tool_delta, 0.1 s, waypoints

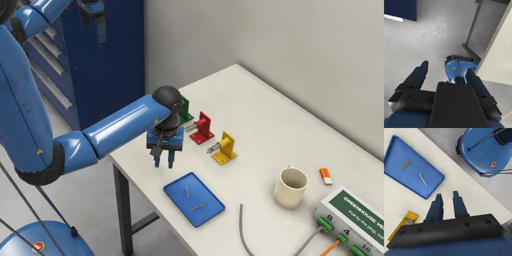R -20 815 718, -1 100 0, -100 -1 3, 26. L -292 692 1189, 0 100 0, 65 0 -76, 94. Base. Camera 900, 5 69 73, 100 -7 0

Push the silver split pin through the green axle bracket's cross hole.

R518491518501501483500 L500500500 B500500500
